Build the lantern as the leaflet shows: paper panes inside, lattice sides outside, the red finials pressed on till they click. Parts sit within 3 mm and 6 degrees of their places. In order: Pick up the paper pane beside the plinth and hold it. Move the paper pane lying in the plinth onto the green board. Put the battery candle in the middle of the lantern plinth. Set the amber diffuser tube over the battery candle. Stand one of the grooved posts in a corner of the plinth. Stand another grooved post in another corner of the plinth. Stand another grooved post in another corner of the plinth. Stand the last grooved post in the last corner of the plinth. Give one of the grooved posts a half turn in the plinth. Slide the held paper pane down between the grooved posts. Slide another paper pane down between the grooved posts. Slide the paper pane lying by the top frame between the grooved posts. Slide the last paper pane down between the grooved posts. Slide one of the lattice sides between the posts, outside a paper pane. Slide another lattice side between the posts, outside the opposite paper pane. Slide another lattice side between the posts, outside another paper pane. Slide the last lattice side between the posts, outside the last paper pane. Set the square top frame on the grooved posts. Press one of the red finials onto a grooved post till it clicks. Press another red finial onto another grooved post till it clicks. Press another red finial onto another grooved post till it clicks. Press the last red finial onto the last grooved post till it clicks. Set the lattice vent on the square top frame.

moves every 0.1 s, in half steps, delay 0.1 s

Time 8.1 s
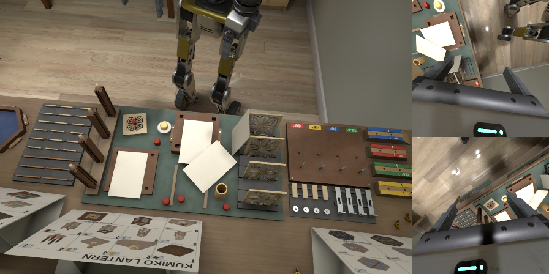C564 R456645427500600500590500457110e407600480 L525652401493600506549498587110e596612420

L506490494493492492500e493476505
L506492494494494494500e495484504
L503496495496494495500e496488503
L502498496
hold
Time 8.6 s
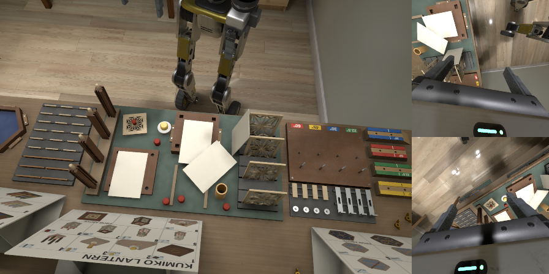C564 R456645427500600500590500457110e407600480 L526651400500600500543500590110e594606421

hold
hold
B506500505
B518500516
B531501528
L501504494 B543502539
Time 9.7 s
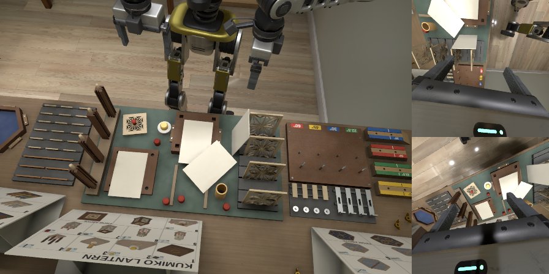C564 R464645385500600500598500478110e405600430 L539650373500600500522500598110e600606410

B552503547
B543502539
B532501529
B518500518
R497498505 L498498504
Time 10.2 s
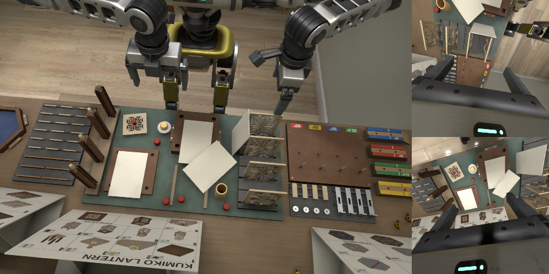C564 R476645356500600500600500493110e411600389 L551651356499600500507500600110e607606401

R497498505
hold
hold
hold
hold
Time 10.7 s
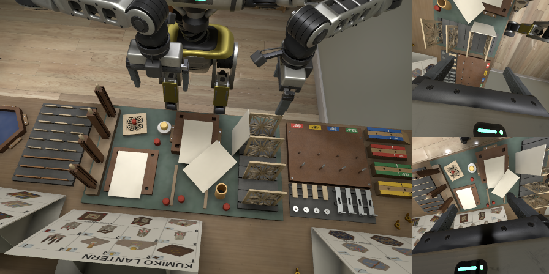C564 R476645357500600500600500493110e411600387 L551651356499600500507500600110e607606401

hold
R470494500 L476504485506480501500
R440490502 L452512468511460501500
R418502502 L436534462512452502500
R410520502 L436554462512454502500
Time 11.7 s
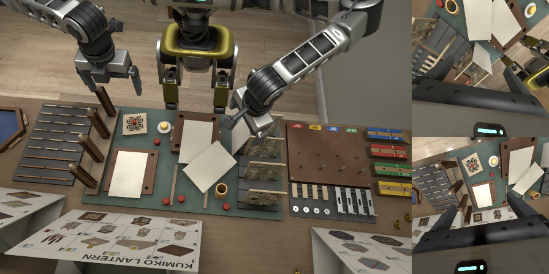C564 R443653358500600500600500493110e388609399 L529672342494599514453485587110e589608382

R422550502 L459590476506474501500
R433548503 L463592480505476503500
R446546503 L468594483504478502500
R463542501 L473594488502484501500
R478536499 L478590491502488501500
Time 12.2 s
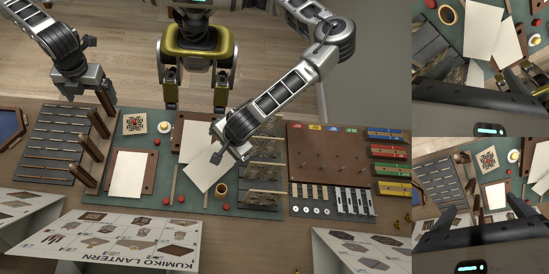C564 R425666358500600500600500493110e376619410 L519697337489598518434480573110e578618372

R488522501 L487576495
L492562498
L495548502
L497538501
L500522500
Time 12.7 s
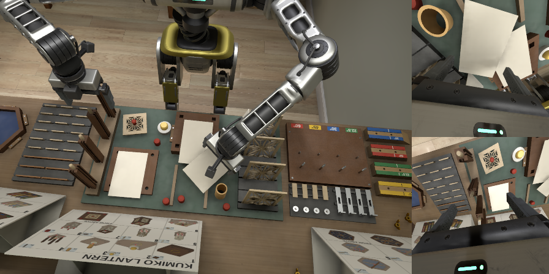C564 R423670358500600500600500493110e375621412 L515715336488598518432479570110e572629368

hold
hold
hold
L497512505
L495524509
L495528509
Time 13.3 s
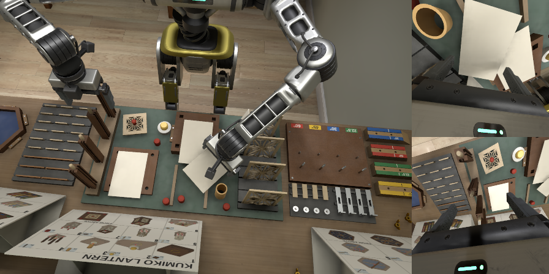C564 R423670358500600500600500493110e375621412 L515718337488598518432479570110e571631368

L497522505
L498514504
hold
hold
hold
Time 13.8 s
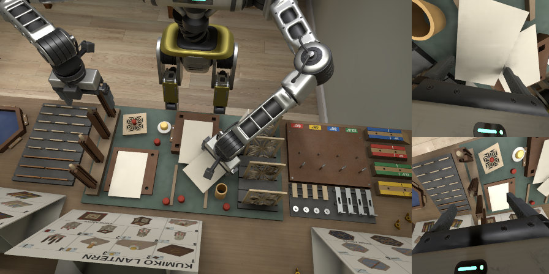C564 R423670358500600500600500493110e375621412 L515722338488598518432479570110e571634368

L500500500
L500504500
L500506500
L499508502
L499506502
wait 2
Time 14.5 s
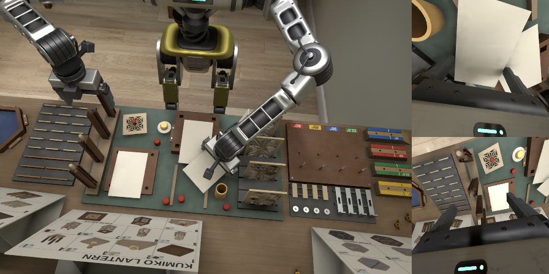C564 R423670358500600500600500493110e375621412 L514724338488598518432479570110e570635367

L500500500500500500482
hold
hold
hold
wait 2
R534500504503500499500e514486482 L500476500e504480500
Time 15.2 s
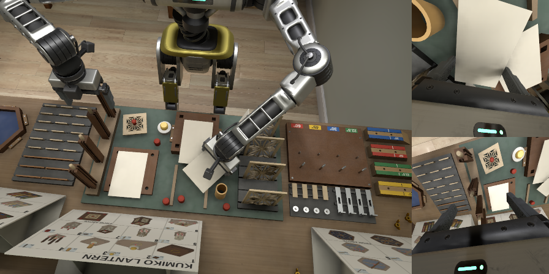C564 R423670358500600500600500493110e375621412 L514724338488598518432479570103e570635367

R569502507504500500500 L500450500e509462505
R587514510504500500500 L503422499
R594530511505502498500 L504406500
R594540511505502498500 L508398502500500500500
R594544511504502500500 L514396503
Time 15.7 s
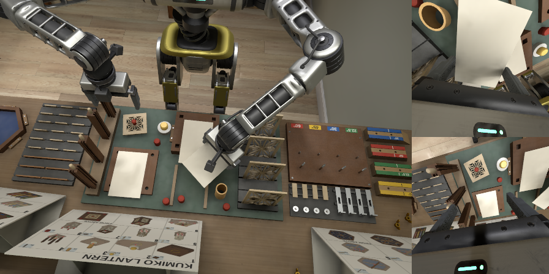C564 R443675361501600504600500492110e382618401 L515706338488598517432479570103e573625369

R592546510504500500500 L523398503498500499500
R592548510504500497500e560508446 L529400504497500496500
R589550511504502497500 L539404507497500496500e532448533
R587550510504502497500 L549410510497500496500e538454538
R587552510505500498500 L564420511496500495500e547464543
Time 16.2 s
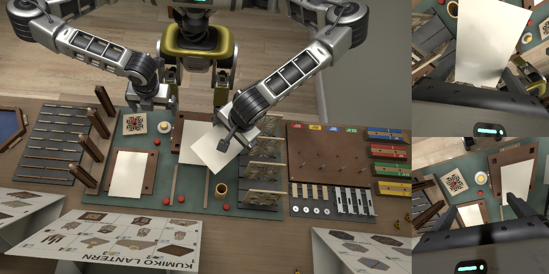C564 R468688364501600509600500491110e399621386 L523678340490598514431482571103e582611376

R587554512 L575430512494500494500e553472549
R587556512503500499500 L586448516494500494500
R583558510503502499500 L594466518494500494500
R572556509503502499500 L602484518492500494500
R559550509503500499500 L604500517492500494500
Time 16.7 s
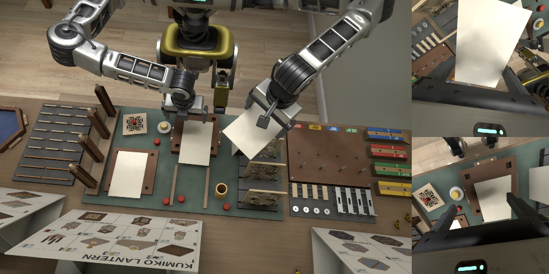C564 R491703367501599513600500490110e420629375 L546664344494599508431490571103e597605390

R541542508 L602516518492500494500
R526536507 L597528517492500494500e553532558
R512522502 L585538515494500494500e544536550
R504508500 L569540511496500495500e536546539
L547542509497500496500
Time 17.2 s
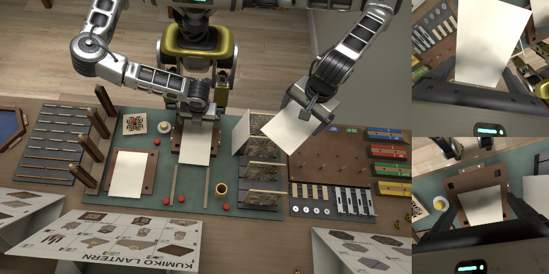C564 R499712368501599513600500491110e430636373 L571670349499600501430498572103e613614406

L528538506
L514522503
hold
L500500500
hold
R500502500
R498512504
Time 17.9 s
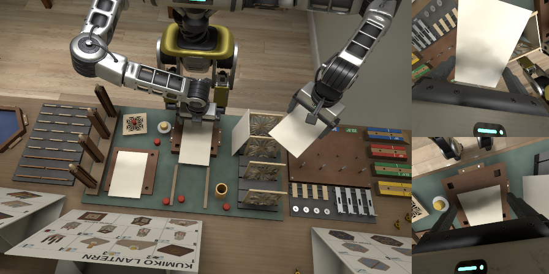C564 R499712368501599513600500491110e430637373 L577676350500600500431500572103e617620410

R497522505
R497526505
R498526504
R499524502
R501520503
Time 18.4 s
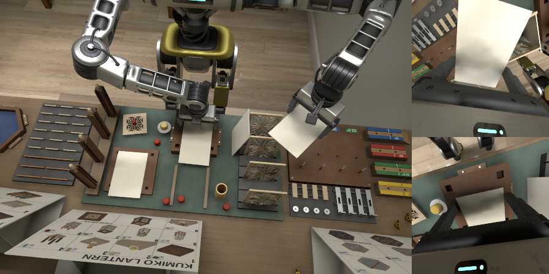C564 R499718369501599513600500491110e430639373 L577676350500600500431500572103e617620410

R501512503
hold
hold
R500500500500500500482
hold
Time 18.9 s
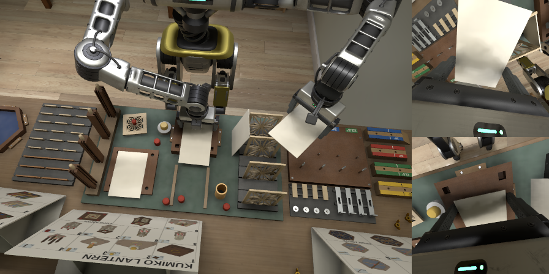C564 R499720370501599513600500491110e431641373 L577676350500600500431500572103e617620410

hold
hold
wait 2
R500476500
R498454499500504500500
R497454494502526501500
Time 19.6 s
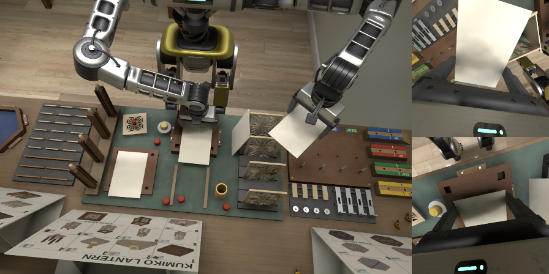C564 R499717370502599513600500490104e431640373 L577676350500600500431500572103e617620410

R494470490504550505500e488478501
R494480486504566505500e488482501
R493488483504572505500e483492502
R491492479505574503500e482492504
R491496479507574504500
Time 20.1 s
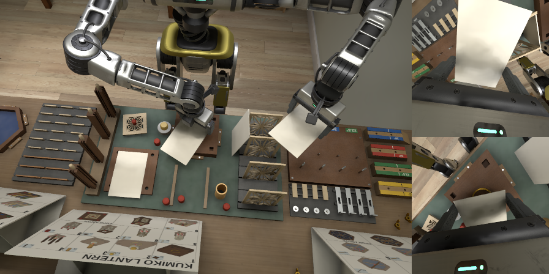C564 R497710366506599515581504441104e427635373 L577676350500600500431500572103e617620410

R489498478506576506500
R489498478506576506500
R489498478504574505500
R490500477504574505500
R488502476504574505500
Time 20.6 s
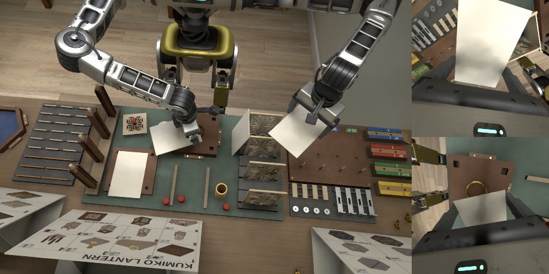C564 R494710360512598514522511403104e422634374 L577676350500600500431500572103e617620410

R488502476504574505500
R488502476506574506500
R488502476506574506500
R486502475504576505500e495488502
R486504475504576505500e497486501
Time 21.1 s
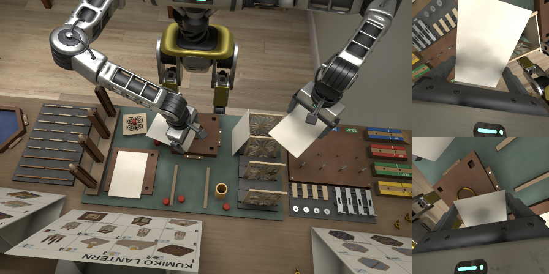C564 R491710353516598509454516413104e419633375 L577676350500600500430500572103e617620410

R486504475504574505500e500490500
R486506475506574506500e502490501
R485506474506574506500e502490501
R486504475504574505500e503496499
R485504474504576505500e505492498
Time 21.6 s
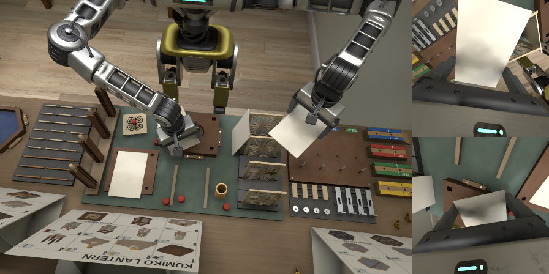C564 R487712346516599503408516465104e419630375 L577676350500600500430500572103e617620410

R484510475506576506500
R486508475506574506500
R486508475504574505500
R485508474504576505500
R485510474506576506500
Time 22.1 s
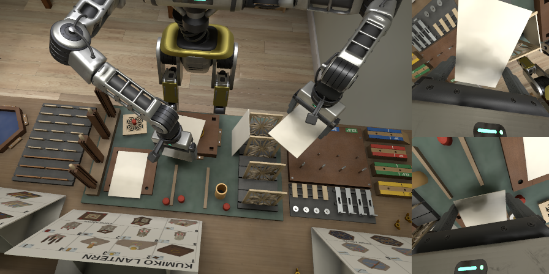C564 R483714339511599498407511535104e421628375 L577676350500600500431500572103e617620410

R484510475506574506500
R485512476504574505500
R485512476504574505500
R485514476506574506500
R485514476506574506500
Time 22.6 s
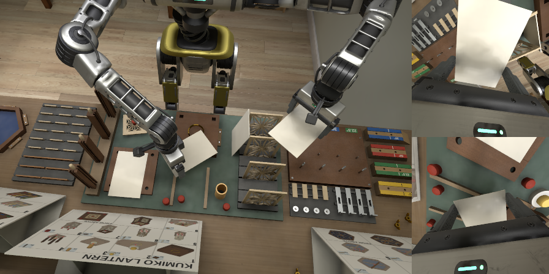C564 R479717332505600498452504587104e425629374 L577676350500600500431500572103e617620410

R484518478504574505500
R484524478503562504500
R486528479503546504500
R491528486502526501500
R497524496
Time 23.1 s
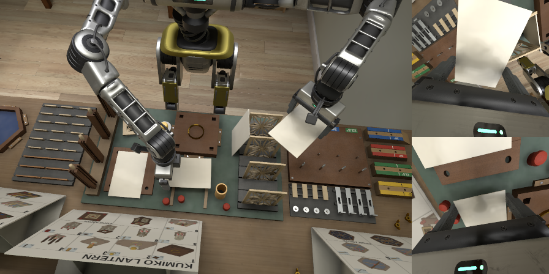C564 R475723327500600500506500600104e430634373 L577676350500600500431500572103e617620410

R500514500 L500500500
hold
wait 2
R500502500
R500506500
R500510500
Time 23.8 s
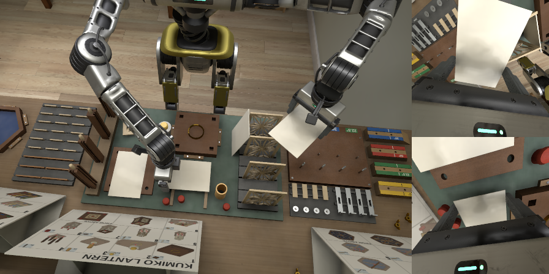C564 R475726326500600500507500600104e431636373 L577676350500600500430500572103e617620410

R501510498
R500510500
R500512500
R500510500
R500500500
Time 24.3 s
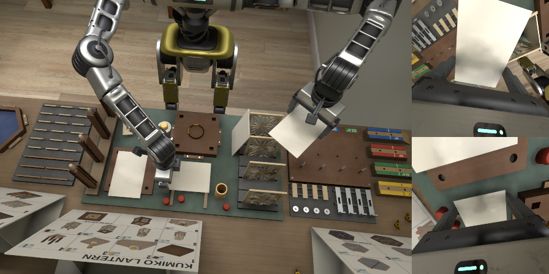C564 R475728326501600500507500600104e432638373 L577676350500600500431500572103e617620410

hold
hold
hold
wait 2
R500500500500500500510
hold
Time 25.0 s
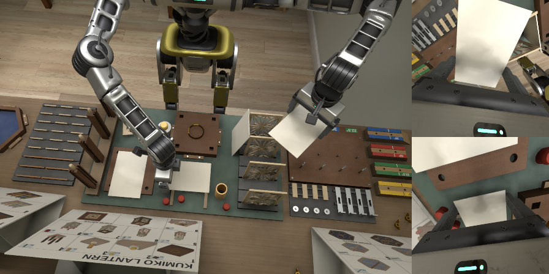C564 R475728326501600500507500600104e432638373 L577677350500600500431500572103e617620410

hold
hold
R499468502
R498436508500498500460
R496430534500488500460
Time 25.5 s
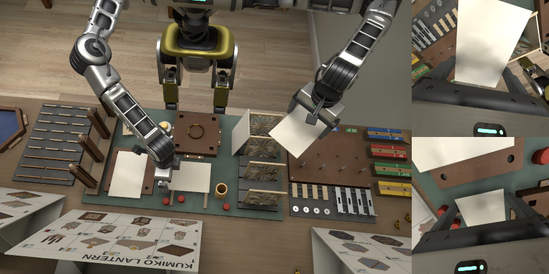C564 R475724326501600500507500600110e431637373 L577677350500600500431500572103e617620410

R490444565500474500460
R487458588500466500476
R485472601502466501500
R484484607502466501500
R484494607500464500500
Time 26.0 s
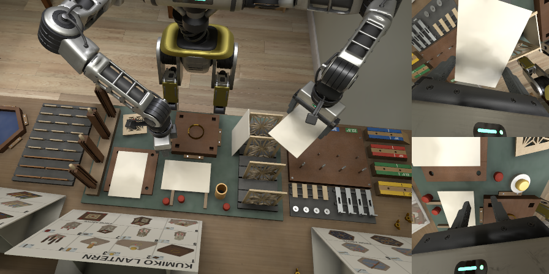C564 R472711347500600500481500598046e418621376 L577677350500600500431500572103e617620410

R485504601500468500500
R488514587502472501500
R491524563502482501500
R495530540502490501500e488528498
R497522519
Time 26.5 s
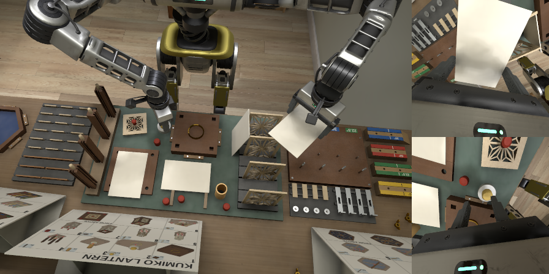C564 R468714370500600499458500591046e411616380 L577677350500600500431500572103e617620410

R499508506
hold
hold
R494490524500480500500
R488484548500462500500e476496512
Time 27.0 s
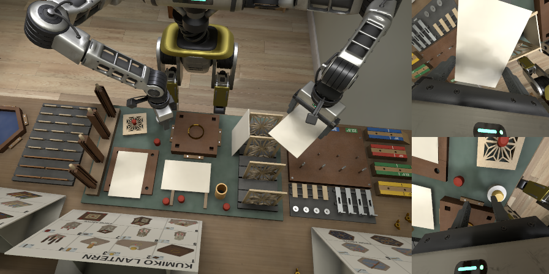C564 R468716372500600500455500590046e410620380 L577677350500600500430500572103e617620410

R489494551500464500500e468514510
R492512541500474500500
R495512522500486500500
hold
hold
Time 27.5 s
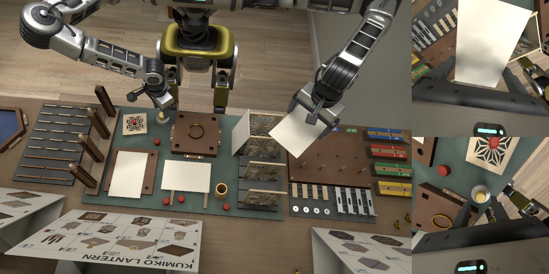C564 R466716382500600500435500576046e405622381 L577677350500600500431500572103e617620410

hold
R498518499e494526499
R498536499e488548498
R500542500e489560499
R500536500e490554502
R500522500
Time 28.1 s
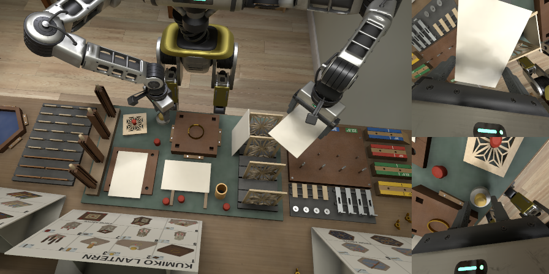C564 R466722382500600500435500576046e404630381 L577676350500600500431500572103e617620410

hold
hold
R500500500501500498460
R500500500501500498460
R500500500500500500472
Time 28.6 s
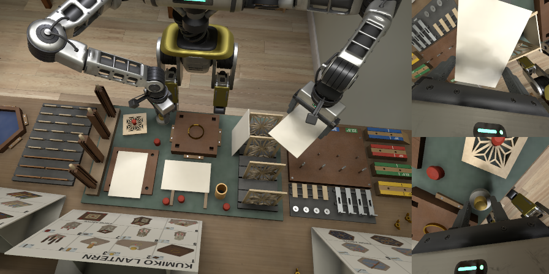C564 R466725382500600500435500576029e403634382 L577676350500600500430500572103e617620410

hold
hold
hold
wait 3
R504474497
R513448493
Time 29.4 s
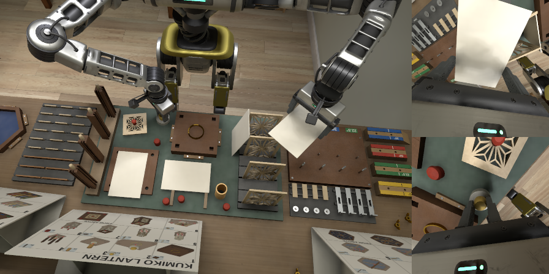C564 R466724382500600500435500576027e403634382 L577677350500600500431500572103e617620410

R538438479
R562442467
R580452456e572476470
R586466453
R583482454
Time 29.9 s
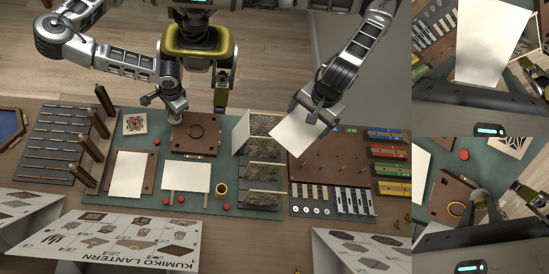C564 R480709374500600500435500576027e412627378 L577676350500600500431500572103e617620410

R576496459
R561510467
R543522478
R523526487
R507524495
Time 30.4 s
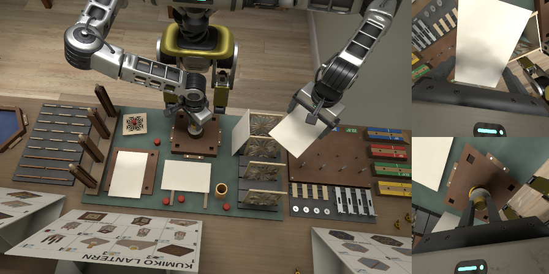C564 R497711365500600500435500576027e429630373 L577677350500600500431500572103e617620410

R500514500
hold
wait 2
R499500502
R498502504
hold
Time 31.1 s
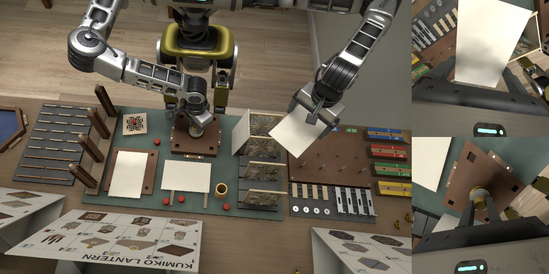C564 R497714365500600500435500576027e430632373 L577676350500600500431500572103e617620410

R499504502
hold
hold
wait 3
R502502501
R502504501
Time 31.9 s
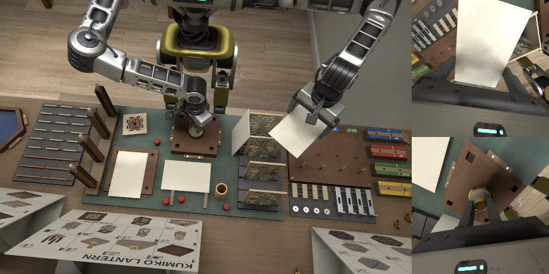C564 R497715365500600500435500576027e430632373 L577677350500600500431500572103e617620410

hold
hold
hold
R500502500
R498504499
R500508500
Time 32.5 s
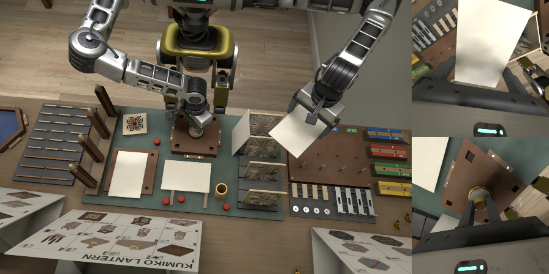C564 R497715365500600500435500576027e431633373 L577676350500600500431500572103e617620410

R501508498
R500508500
R500508500
R500506500
hold
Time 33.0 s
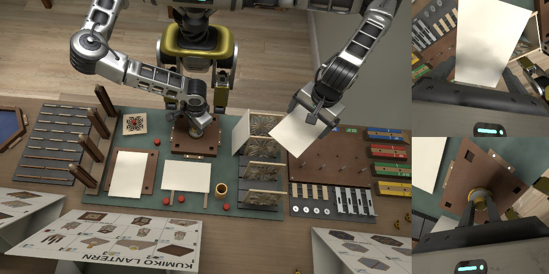C564 R497717365501600500435500576027e431634373 L577676350500600500431500572103e617620410

hold
R500500500
hold
hold
hold
R500500500500500500517
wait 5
R500472496497496501500
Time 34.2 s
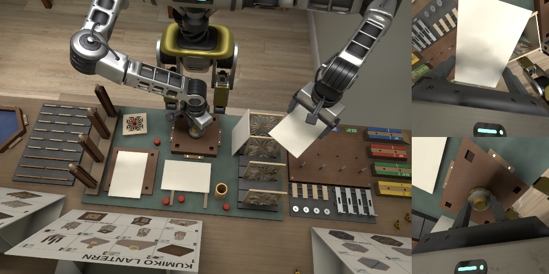C564 R497717365500600500435500576044e431634373 L577676350500600500431500572103e617620410

R502446488495488502510
R512444464487466502500
R521460439479444505500
R529472420474434507500
R530480414472432506500
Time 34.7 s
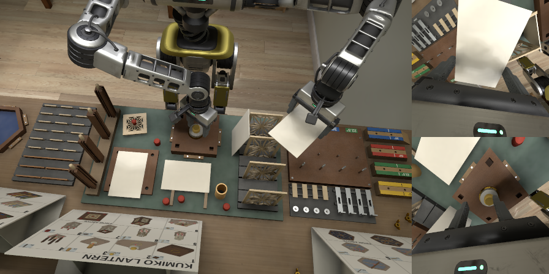C564 R500707358500600490418505558054e433627373 L577676350500600500431500572103e617620410

R532488410472432506500
R535494408472432506500
R539500405472432506500
R539506405472432506500
R534512414473438504500
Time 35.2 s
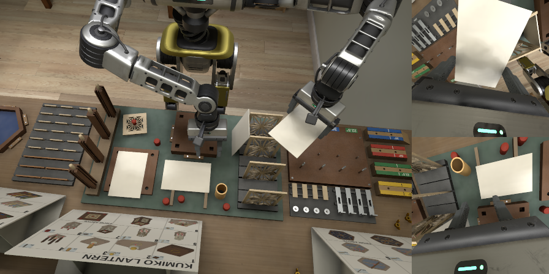C564 R509704333508594467400507495054e440628372 L577676350500600500431500572103e617620410

R530516426478450502500
R524522442486468501500
R519526460493484501500
R510518481
hold
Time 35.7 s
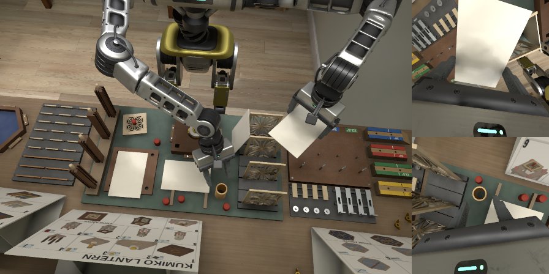C564 R516708315520589458410500457054e446637372 L577676350500600500431500572103e617620410

R498500499498500499500
hold
R501504498
R503514495
R503526490501500498500
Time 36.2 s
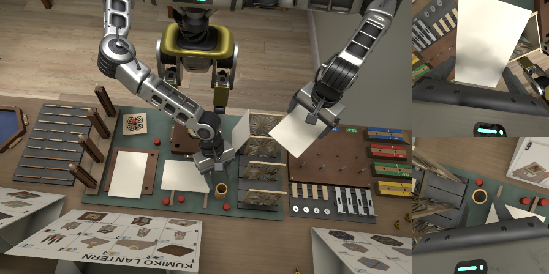C564 R517709314520588457410500457054e447637373 L577676350500600500431500572103e617620410

R506530489
R507528488
R507524488
R506522489
R503514495
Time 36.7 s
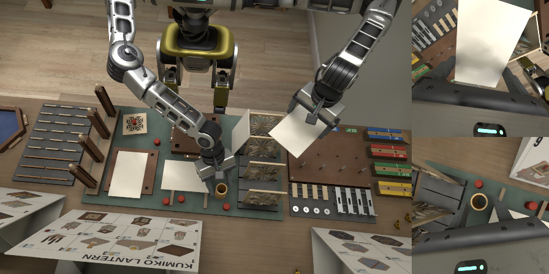C564 R518716311521588458410501457054e451644374 L577676350500600500431500572103e617620410

hold
R500500500
R500500500500500500460
R502500501500500500460
R502500501500500500460
hold
